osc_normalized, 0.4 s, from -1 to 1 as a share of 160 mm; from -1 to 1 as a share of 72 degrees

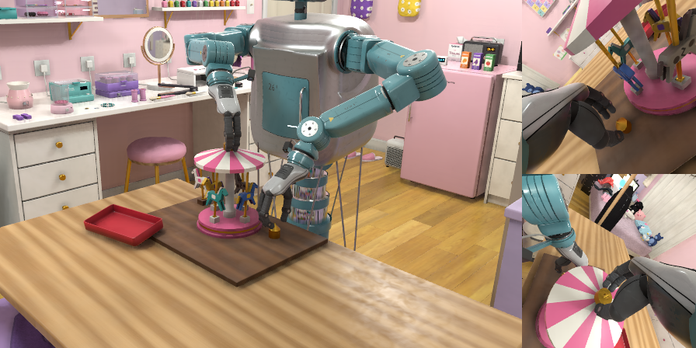R 540 205 227, 0 0 -100, 54 84 0, 34, tips 15 23 124, 24 71 125, 6 72 125. L 504 330 60, 0 0 -100, -100 0 0, 35, tips 15 -21 124, 24 -71 125, 6 -70 125. Base. Camera 1366 1157 587, -66 -68 -33, -72 69 2

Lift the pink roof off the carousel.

[0.001, -0.001, -0.002, 0.000, 0.000, 0.000, 0.38, 0.001, -0.019, -0.001, 0.000, -0.024, 0.000, 0.000, -0.035, -0.001, -0.001, 0.001, 0.300, 0.000, 0.000, 0.000, 0.27, 0.000, -0.015, 0.000, -0.006, 0.005, 0.000, 0.000, 0.000, 0.000, 0.000, 0.000, 0.000]
